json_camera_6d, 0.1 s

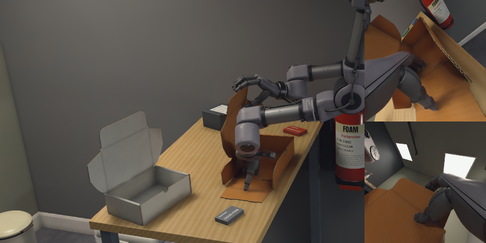R 207 -83 1875, -87 49 -4, -41 -76 -51, 61, tips 17 10 125, 24 87 125, 5 84 125, -14 85 122, -36 85 109. L 225 190 1772, -7 91 41, -29 38 -88, 95, tips 11 9 123, 26 -103 124, 5 -99 125, -16 -100 122, -38 -96 106. Base. Camera 1665, -11 -94 -34
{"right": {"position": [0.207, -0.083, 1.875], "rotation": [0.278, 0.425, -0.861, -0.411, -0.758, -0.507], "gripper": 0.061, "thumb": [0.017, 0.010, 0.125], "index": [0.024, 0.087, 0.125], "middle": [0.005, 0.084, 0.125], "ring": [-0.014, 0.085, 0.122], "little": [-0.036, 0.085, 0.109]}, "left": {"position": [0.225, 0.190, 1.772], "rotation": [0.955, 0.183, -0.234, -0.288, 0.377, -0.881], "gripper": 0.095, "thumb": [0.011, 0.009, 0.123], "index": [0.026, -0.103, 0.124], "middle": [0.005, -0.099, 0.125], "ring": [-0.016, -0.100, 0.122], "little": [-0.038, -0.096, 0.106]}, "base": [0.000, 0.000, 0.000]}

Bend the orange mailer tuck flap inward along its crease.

{"right": {"position": [0.217, -0.077, 1.874], "rotation": [0.265, 0.505, -0.822, -0.296, -0.769, -0.567], "gripper": 0.059, "thumb": [0.015, 0.010, 0.125], "index": [0.024, 0.082, 0.125], "middle": [0.005, 0.084, 0.125], "ring": [-0.014, 0.085, 0.122], "little": [-0.036, 0.085, 0.109]}, "left": {"position": [0.232, 0.204, 1.775], "rotation": [0.955, 0.179, -0.237, -0.288, 0.368, -0.884], "gripper": 0.079, "thumb": [0.015, 0.005, 0.125], "index": [0.025, -0.098, 0.125], "middle": [0.005, -0.098, 0.125], "ring": [-0.016, -0.100, 0.122], "little": [-0.038, -0.097, 0.105]}, "base": [0.000, 0.000, 0.000]}
